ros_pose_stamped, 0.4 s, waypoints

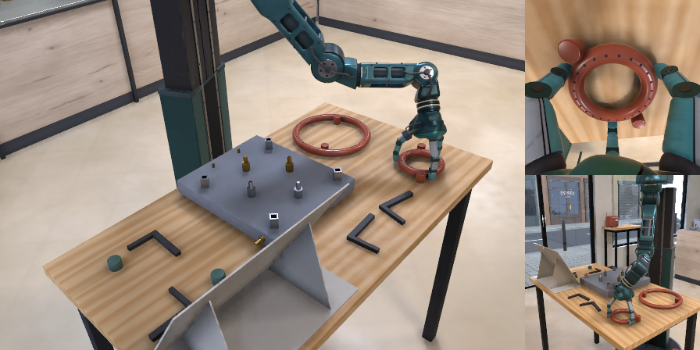R 569 48 23, 0 0 -100, -47 88 0, 124, tips 0 -72 154, 62 36 154, -59 34 155. Base. Camera 584 -1194 809, -31 76 -57, 94 35 -5
pose: {position: {x: 0.5689, y: 0.0482, z: 0.0227}, orientation: {x: 0.241, y: -0.971, z: 0.001, w: 0.002}}
gripper: {position: 0.1236}
thumb: {thumb_x: 0.0000, thumb_y: -0.0715, thumb_z: 0.1542}
index: {index_x: 0.0617, index_y: 0.0356, index_z: 0.1541}
middle: {middle_x: -0.0585, middle_y: 0.0338, middle_z: 0.1545}
base: {forward: 0.0000, left: 0.0000, turn_left: 0.000}

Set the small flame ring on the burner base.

pose: {position: {x: 0.5371, y: 0.0022, z: 0.0792}, orientation: {x: 0.241, y: -0.971, z: 0.001, w: 0.001}}
gripper: {position: 0.1089}
thumb: {thumb_x: 0.0000, thumb_y: -0.0425, thumb_z: 0.1552}
index: {index_x: 0.0217, index_y: 0.0126, index_z: 0.1531}
middle: {middle_x: -0.0215, middle_y: 0.0128, middle_z: 0.1525}
base: {forward: -0.0002, left: 0.0000, turn_left: -0.001}
